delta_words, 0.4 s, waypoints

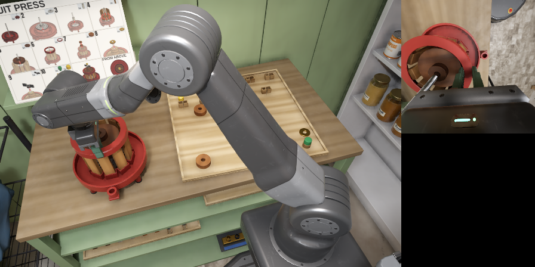R -324 639 509, 0 100 0, 25 0 -97, 18. Base. Camera 833, -4 75 66, 100 5 0

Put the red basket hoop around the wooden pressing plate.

R down 5 tipaway 0 close 18 B500500500
